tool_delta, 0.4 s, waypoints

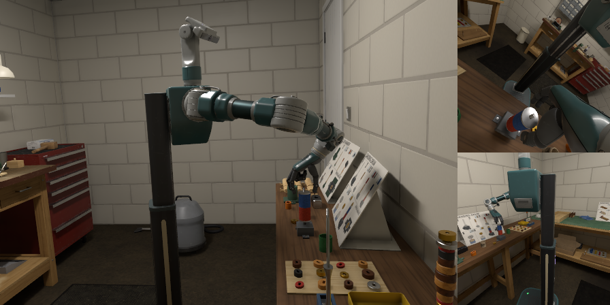R 263 345 1320, 1 100 -1, -99 1 12, 59, tips 15 9 125, 23 84 126, 6 83 125, -10 40 64, -22 39 57. Base. Camera 515, -1 14 99, 100 5 0

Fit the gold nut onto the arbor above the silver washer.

R467509455500500491496t500505500i500499500m500498500r500500500l501500502 B500500500
